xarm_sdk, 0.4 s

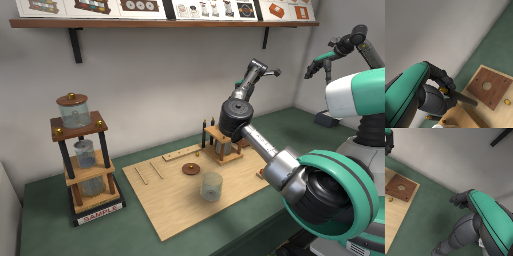R 438 -340 414, 0 0 -100, 98 -18 0, 96, tips 15 -12 123, 21 106 124, 4 106 125, -13 107 122, -28 104 102. L 629 -100 293, 7 -4 -100, -90 43 -8, 10, tips 16 -34 124, 24 -59 125, 6 -59 125, -10 -41 57, -22 -41 52. Base. Camera -79 665 660, 74 -48 -46, -54 -84 2
right.set_servo_cartesian([437.6, -340.5, 414.4, -179.8, 0.2, 79.5])
right.set_gripper_position(850)
right.move_thumb(15.0, -12.0, 123.1)
right.move_index(21.1, 105.6, 124.2)
right.move_middle(4.0, 106.3, 125.3)
right.move_ring(-12.5, 106.7, 121.6)
right.move_little(-28.1, 104.4, 102.2)
left.set_servo_cartesian([629.3, -100.1, 292.6, -175.3, -0.1, -115.4])
left.set_gripper_position(92)
left.move_thumb(15.7, -33.9, 124.1)
left.move_index(23.9, -59.5, 125.1)
left.move_middle(6.4, -59.3, 125.3)
left.move_ring(-9.7, -41.2, 57.0)
left.move_little(-21.7, -40.7, 51.9)
base.move(0.0, 0.0, 0.0)

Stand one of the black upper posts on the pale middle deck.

right.set_servo_cartesian([437.6, -340.2, 414.1, -179.8, 0.3, 79.5])
right.move_thumb(14.9, -12.0, 123.1)
left.set_servo_cartesian([570.4, -30.7, 333.9, -175.9, -0.3, -115.5])
left.set_gripper_position(0)
left.move_thumb(16.5, -43.0, 121.3)
left.move_index(23.0, -55.2, 123.8)
left.move_middle(6.2, -54.9, 123.4)
left.move_ring(-10.7, -42.0, 56.3)
left.move_little(-21.5, -41.3, 51.3)
base.move(-0.1, 0.0, 0.0)
